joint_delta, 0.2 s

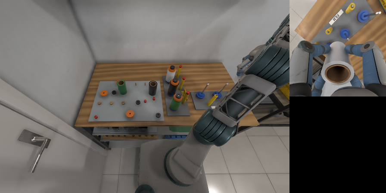R joints 40 2 21 69 -2 91 -44, 496 -379 243, -1 1 -100, 100 7 -1, 52, tips 0 -36 157, 35 0 157, 0 35 157, -36 0 157. Torso joints 545. Base. Head 2 55. Camera 12 165 687, 57 2 -82, 3 -100 0

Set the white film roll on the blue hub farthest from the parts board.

R523504598364517531471485t500511497i482500494m500482493r518500493 B500500500
